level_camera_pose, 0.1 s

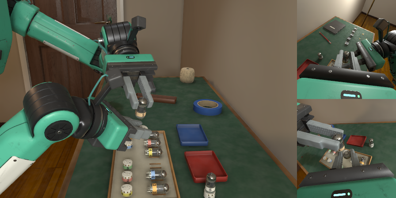R -15 263 503, 64 46 62, 60 20 -77, 24. L -12 200 505, 30 49 -82, -93 -5 -37, 21. Camera 425, 0 36 93, 100 -1 0
R496566376564546562560520423024 L497550376530549418407495463021

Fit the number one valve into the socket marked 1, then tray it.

R496566376564546562560520423000 L497552375529546416406497466000
